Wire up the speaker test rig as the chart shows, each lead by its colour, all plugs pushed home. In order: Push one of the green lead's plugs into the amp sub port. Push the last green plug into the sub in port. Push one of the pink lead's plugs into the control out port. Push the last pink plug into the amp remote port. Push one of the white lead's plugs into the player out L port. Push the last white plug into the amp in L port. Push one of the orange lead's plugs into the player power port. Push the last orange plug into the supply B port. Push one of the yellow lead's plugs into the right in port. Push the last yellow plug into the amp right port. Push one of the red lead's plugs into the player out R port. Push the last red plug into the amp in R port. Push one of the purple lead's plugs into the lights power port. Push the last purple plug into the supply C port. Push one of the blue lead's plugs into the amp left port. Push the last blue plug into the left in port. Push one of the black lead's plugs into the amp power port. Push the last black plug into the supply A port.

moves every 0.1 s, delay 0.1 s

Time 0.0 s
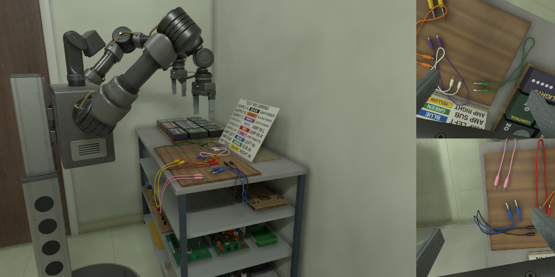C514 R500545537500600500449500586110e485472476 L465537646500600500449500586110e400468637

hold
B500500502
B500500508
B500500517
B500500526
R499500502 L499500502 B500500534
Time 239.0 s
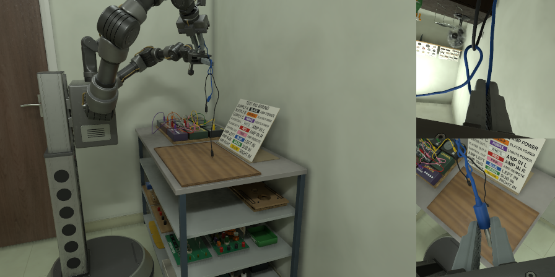C514 R497481555521577561594500466014e438467491 L509497617559525423579500561003e415487707

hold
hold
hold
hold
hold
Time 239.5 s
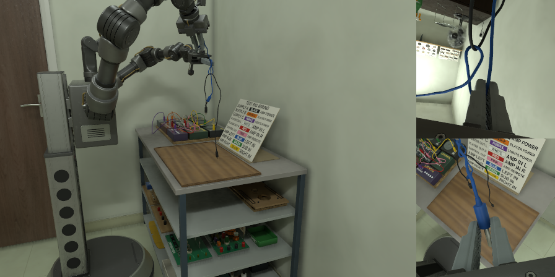C514 R497481555521577561594500466014e438467491 L509497617559525423579500561003e415487707

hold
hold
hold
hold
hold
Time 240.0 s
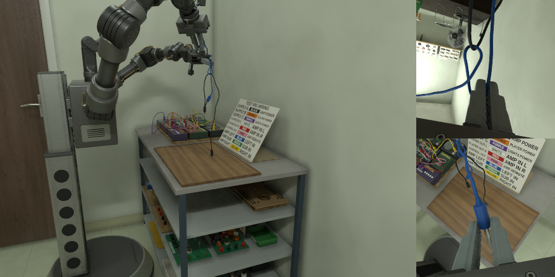C514 R497481555521577561594500466014e438467491 L509497617559525423579500561003e415487707

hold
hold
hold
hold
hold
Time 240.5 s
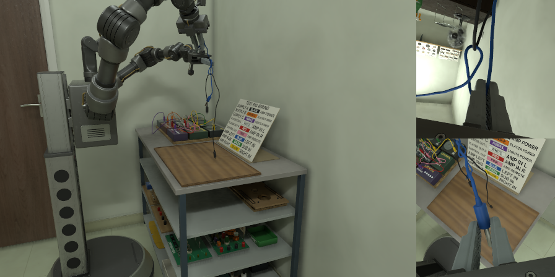C514 R497481555521577561594500466014e438467491 L509497617559525423579500561003e415487707

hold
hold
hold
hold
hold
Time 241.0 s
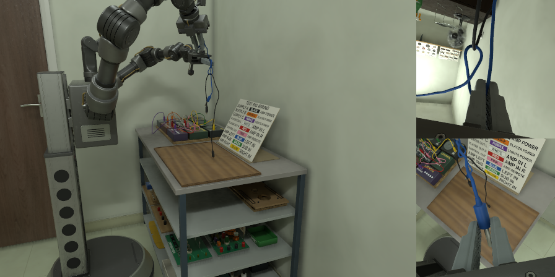C514 R497481555521577561594500466014e438467491 L509497617559525423579500561003e415487707

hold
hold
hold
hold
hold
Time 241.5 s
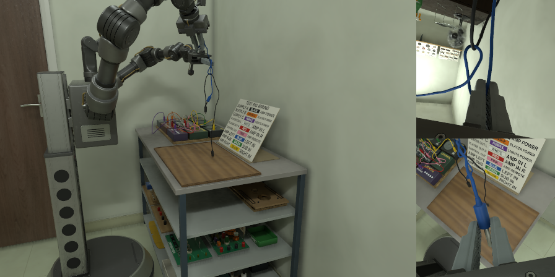C514 R497481555521577561594500466014e438467491 L509497617559525423579500561003e415487707

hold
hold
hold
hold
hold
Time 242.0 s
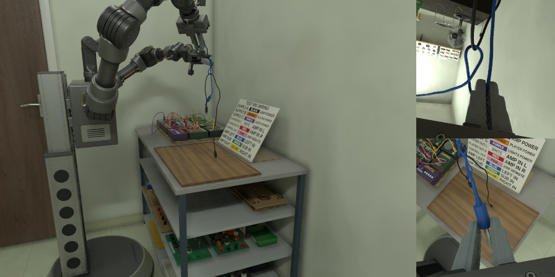C514 R497481555521577561594500466014e438467491 L509497617559525423579500561003e415487707

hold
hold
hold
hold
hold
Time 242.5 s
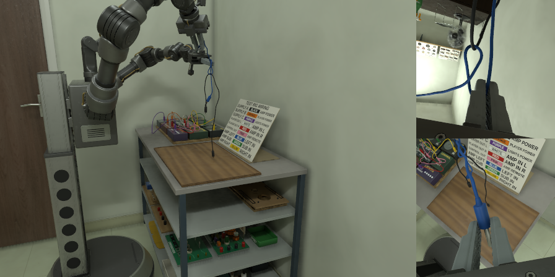C514 R497481555521577561594500466014e438467491 L509497617559525423579500561003e415487707

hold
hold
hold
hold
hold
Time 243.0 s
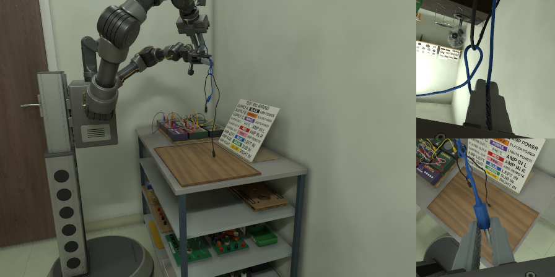C514 R497481555521577561594500466014e438467491 L509497617559525423579500561003e415487707

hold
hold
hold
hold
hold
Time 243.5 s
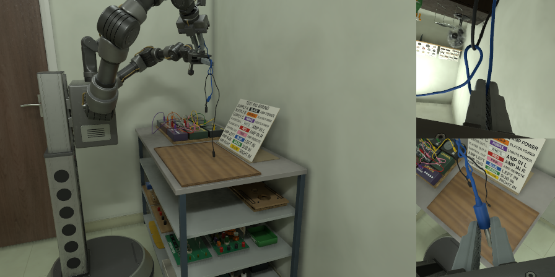C514 R497481555521577561594500466014e438467491 L509497617559525423579500561003e415487707

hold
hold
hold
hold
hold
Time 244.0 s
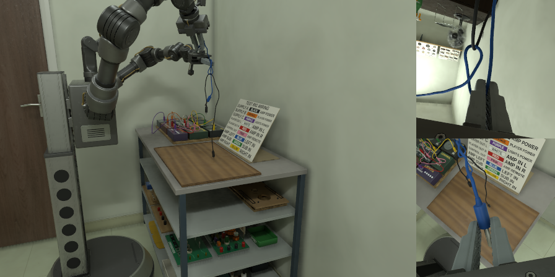C514 R497481555521577561594500466014e438467491 L509497617559525423579500561003e415487707

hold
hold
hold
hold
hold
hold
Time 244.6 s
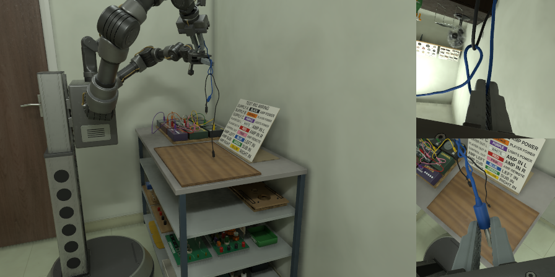C514 R497481555521577561594500466014e438467491 L509497617559525423579500561003e415487707

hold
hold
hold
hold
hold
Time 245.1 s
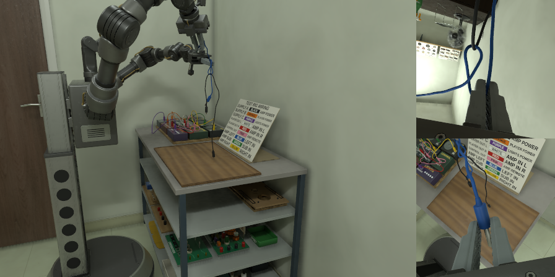C514 R497481555521577561594500466014e438467491 L509497617559525423579500561003e415487707

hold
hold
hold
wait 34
L501500506
L502500512
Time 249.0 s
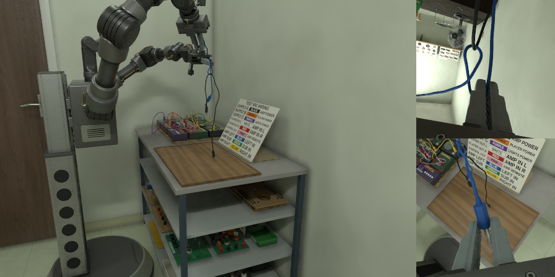C514 R497481555521577561594500466014e438467491 L509497617559525423579500561003e415487707

L503500515
L503499515
L504499515
L504500515
L504500515
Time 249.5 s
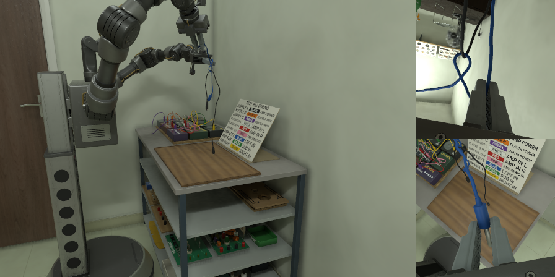C514 R497481555521577561594500466014e438467491 L510497625559525423579500561003e414488710

L503500515
L503500515
L503499515
L503499514
L503500513
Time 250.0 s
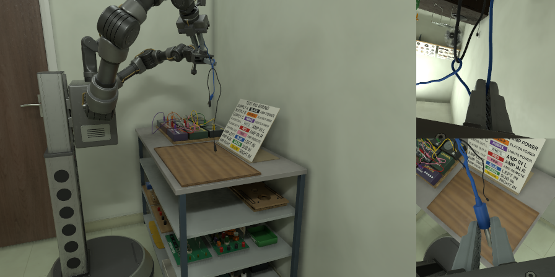C514 R497481555521577561594500466014e438467491 L512497633559525423579500561003e413490714

L502500509
hold
hold
hold
hold
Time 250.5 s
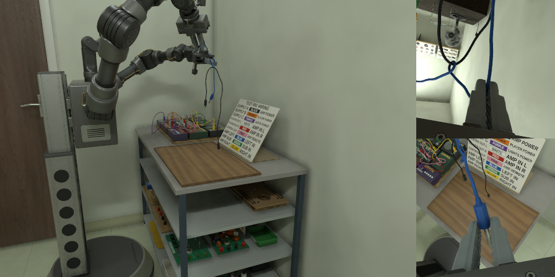C514 R497481555521577561594500466014e438467491 L513497636559525423579500561003e412491715

hold
hold
hold
hold
hold
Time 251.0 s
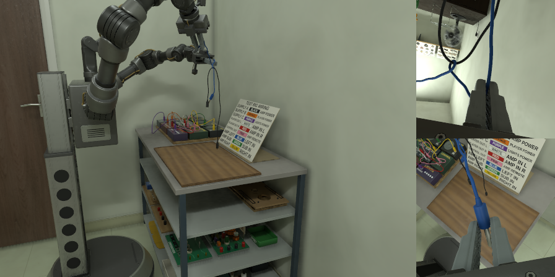C514 R497481555521577561594500466014e438467491 L513497636559525423579500561003e412491715

hold
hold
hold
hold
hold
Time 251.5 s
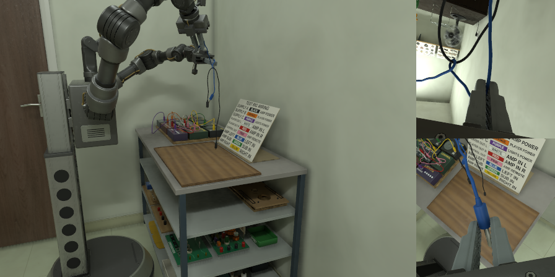C514 R497481555521577561594500466014e438467491 L513497636559525423579500561003e412491715

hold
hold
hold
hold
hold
